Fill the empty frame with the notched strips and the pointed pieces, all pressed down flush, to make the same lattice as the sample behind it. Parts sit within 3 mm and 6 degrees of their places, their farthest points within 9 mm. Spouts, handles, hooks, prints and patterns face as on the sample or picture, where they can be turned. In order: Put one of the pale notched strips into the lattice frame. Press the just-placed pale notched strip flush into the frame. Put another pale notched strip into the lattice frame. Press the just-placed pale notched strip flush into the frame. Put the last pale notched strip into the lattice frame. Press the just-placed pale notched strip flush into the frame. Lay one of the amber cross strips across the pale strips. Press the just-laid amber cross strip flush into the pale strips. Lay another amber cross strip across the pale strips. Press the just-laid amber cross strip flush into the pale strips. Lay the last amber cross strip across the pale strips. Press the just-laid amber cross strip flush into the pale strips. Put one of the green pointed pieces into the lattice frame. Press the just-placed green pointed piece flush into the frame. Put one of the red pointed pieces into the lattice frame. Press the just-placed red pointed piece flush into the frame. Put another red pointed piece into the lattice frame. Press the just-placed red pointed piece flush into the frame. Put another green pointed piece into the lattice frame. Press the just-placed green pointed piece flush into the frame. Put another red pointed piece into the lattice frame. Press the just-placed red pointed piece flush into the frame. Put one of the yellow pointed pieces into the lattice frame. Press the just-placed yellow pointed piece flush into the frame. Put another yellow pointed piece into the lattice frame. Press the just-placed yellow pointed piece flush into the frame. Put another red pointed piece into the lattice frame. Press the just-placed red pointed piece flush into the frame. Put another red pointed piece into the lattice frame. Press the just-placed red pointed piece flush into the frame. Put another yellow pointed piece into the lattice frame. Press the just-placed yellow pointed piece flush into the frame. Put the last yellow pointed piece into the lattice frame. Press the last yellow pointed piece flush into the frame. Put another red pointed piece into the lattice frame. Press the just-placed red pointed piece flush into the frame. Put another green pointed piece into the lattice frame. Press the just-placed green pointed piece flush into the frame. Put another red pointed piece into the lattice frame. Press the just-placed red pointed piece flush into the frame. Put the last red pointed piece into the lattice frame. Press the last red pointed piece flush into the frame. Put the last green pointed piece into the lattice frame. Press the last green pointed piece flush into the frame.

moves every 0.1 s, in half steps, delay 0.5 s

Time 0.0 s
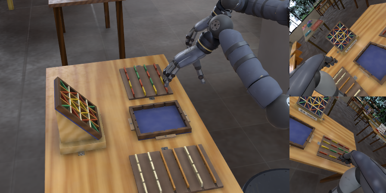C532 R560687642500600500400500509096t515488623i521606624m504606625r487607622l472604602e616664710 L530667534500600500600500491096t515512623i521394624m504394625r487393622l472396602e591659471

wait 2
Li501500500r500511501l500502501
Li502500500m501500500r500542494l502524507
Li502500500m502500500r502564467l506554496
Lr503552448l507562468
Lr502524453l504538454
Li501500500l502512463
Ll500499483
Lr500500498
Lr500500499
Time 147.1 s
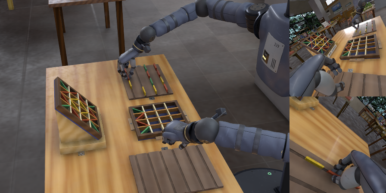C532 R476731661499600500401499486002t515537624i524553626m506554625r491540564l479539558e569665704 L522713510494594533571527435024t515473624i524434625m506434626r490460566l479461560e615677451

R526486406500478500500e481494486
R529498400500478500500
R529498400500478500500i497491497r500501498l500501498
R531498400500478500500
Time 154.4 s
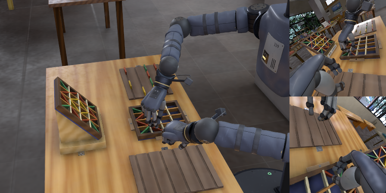C532 R507724557500600500438500422014t515533624i525562626m507562625r490540565l478539559e538670654 L522713510494594533571527435024t515473624i524434625m506434626r490460566l479461560e615677451

R485500599502528498500
R483498599502528498500e537492563
R484498597500528500500e539486562
R486498597500530500500
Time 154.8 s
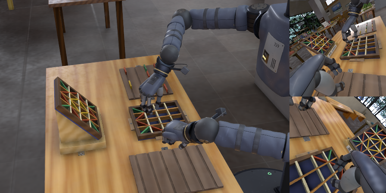C532 R504720576500600500423500436024t515528624i524566626m507567626r490540566l478539559e541666668 L522713511494594533571528435024t515473624i524434625m506434626r490460566l479461560e615676451

R485498599500530500500
R485500599502528500500
R486504593502526500500
R487510581500524500500
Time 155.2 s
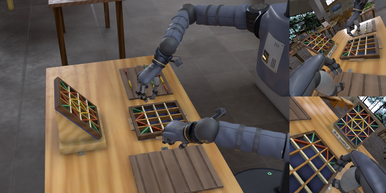C532 R500720600500600500410500457024t515527624i524566626m507567626r490540566l478539559e551665687 L522713510494594533571528435024t515473624i524434625m506434626r490460566l479461560e615676451

R492520551500516500500
R496526520500508500500
R500518504
hold
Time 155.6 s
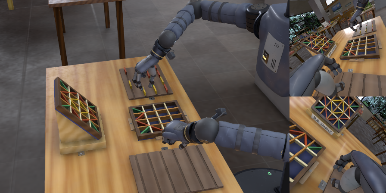C532 R497720622500600500402500478024t515527624i524566626m507567626r490540566l478539559e561664698 L522713511494594533571528435024t515473624i524434625m506434626r490460566l479461560e615677451

hold
hold
R498516498t500506500i500493500m500494500e494496495
R498532496502500498500e493504493
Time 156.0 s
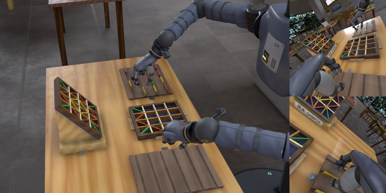C532 R495724629500600500401500486024t515527624i524566626m507567626r490540566l478539559e564665700 L522713510494594533571527435024t515473624i524434625m506434626r490460566l479461560e615677451

R498532498i500493500m500494500
R500524500500500500500t500505500i500493499m500494499
R502512500t500504500i500493500m500494500
Rt500504500i500494500m500494500
R500502500t500505500i500495500m500495500
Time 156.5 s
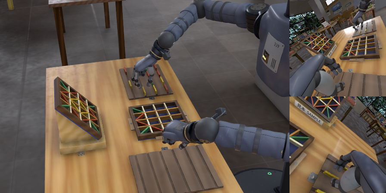C532 R495727629500600500401500486019t515530624i524563626m507564626r490540566l478539559e563665699 L522713511494594533571527435024t515473624i524434625m506434626r490460566l479461560e615676451

Rt500501499i499497499m500499499
Rt501508497i499495498m499497498r500500499l501500499
Rt501515495i498493497m499494497r500500497l501500497
Rt502518493i498491496m499493496
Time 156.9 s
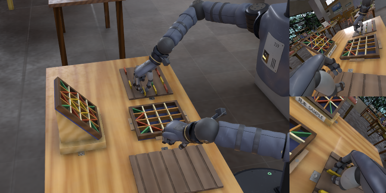C532 R495731629500600501401500486006t515535625i524556626m507557625r490540566l478539559e563667699 L522713510494594533571527435024t515473624i524434625m506434626r490460566l479461560e615676451

Rt502517494r500500497
R502500500i497490496m499492496r500500497l501500498
R502484500l501501498
R500466496500498500500r500500497l500501498
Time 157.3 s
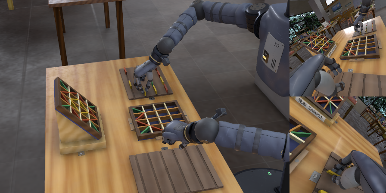C532 R495731628500600500401500486003t515536624i524553626m507555625r490540566l478539559e563667699 L522713510494594533571527435024t515473624i524434625m506434626r490460566l479461560e615676451

R504452476500488500500r500500497l500500498
R508450451500476500500
R511466425500468502500r500501497l500501498
R514486407500464502500e463494465
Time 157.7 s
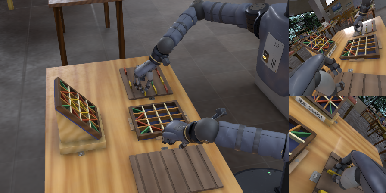C532 R495730629500600501401501486001t515538624i524553626m506554625r490540562l479539556e563666699 L522713510494594533571527435024t515473624i524434625m506434626r490460566l479461560e615676451

R517498401498462500500
R517500401498462500500r499501499l500501499
R516500403498464500500
R516498403500464502500
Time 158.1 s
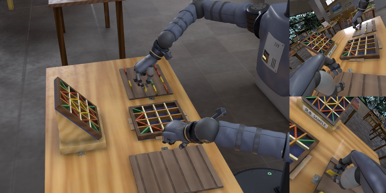C532 R497721621500600500403500474001t515538624i524553626m506554625r490540559l479540553e560664696 L522713511494594533571527435024t515473624i524434625m506434626r490460566l479461560e615676451

R517498401500464502500i498489496r500502499e461500438
R517500401498464502500e464500435
R514504407498464502500e469506437
R513510419498468502500e475508442
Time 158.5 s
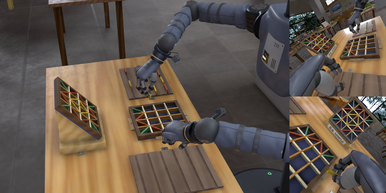C532 R500720599500600500415499447001t515538624i524553626m506554625r490541557l478542552e550665686 L522713510494594533571527435024t515473624i524434625m506434626r490460566l479461560e615677451

R508520449498480500500
R504528478
R500520496
hold
